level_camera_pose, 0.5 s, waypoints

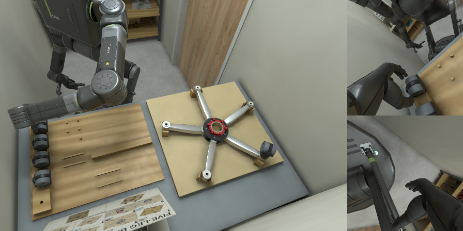R -541 1288 1035, 77 54 35, -63 72 28, 96, tips 15 -12 123, 21 106 124, 4 106 125, -12 107 122, -28 104 102. L -494 859 479, -23 97 -8, 33 0 -94, 57, tips 15 -11 124, 23 -83 125, 6 -83 125, -10 -40 66, -22 -39 59. Base. Camera 1776, 9 84 54, 99 -11 0
R365822509577554535437572528096t500500500i500500500m500500500r500500500l500500500 L376715370477597492533500406057t500500500i500500500m500500500r500500500l500500500 B500500500

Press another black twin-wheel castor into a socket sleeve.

L376721370477597492533500405056l500500499
